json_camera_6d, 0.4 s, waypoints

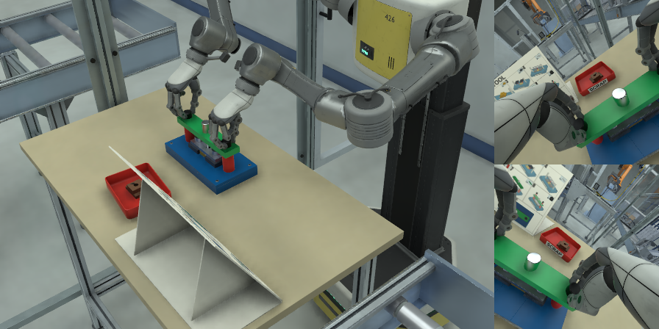R -174 -153 1670, 6 82 57, -80 39 -46, 17, tips 16 32 134, 26 66 135, 6 65 135, -11 47 60. L -56 -63 1539, 3 80 60, 80 -38 46, 16, tips 15 -32 134, 26 -65 135, 6 -63 135, -11 -46 60. Base. Camera 986, -5 -80 -59
{"right": {"position": [-0.174, -0.153, 1.670], "rotation": [0.598, 0.431, -0.676, -0.799, 0.386, -0.461], "gripper": 0.017, "thumb": [0.016, 0.032, 0.134], "index": [0.026, 0.066, 0.135], "middle": [0.006, 0.065, 0.135], "ring": [-0.011, 0.047, 0.060]}, "left": {"position": [-0.056, -0.063, 1.539], "rotation": [-0.599, -0.462, 0.654, 0.800, -0.380, 0.464], "gripper": 0.016, "thumb": [0.015, -0.032, 0.134], "index": [0.026, -0.065, 0.135], "middle": [0.006, -0.063, 0.135], "ring": [-0.011, -0.046, 0.060]}, "base": [0.000, 0.000, 0.000]}

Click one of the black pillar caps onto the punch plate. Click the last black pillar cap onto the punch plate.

{"right": {"position": [-0.172, -0.147, 1.674], "rotation": [0.598, 0.430, -0.676, -0.799, 0.386, -0.460], "gripper": 0.002, "thumb": [0.014, 0.052, 0.128], "index": [0.024, 0.054, 0.131], "middle": [0.006, 0.056, 0.131], "ring": [-0.011, 0.046, 0.060]}, "left": {"position": [-0.055, -0.058, 1.542], "rotation": [-0.599, -0.461, 0.655, 0.800, -0.381, 0.463], "gripper": 0.001, "thumb": [0.015, -0.052, 0.127], "index": [0.024, -0.055, 0.132], "middle": [0.006, -0.054, 0.131], "ring": [-0.011, -0.046, 0.061]}, "base": [0.000, 0.000, 0.000]}
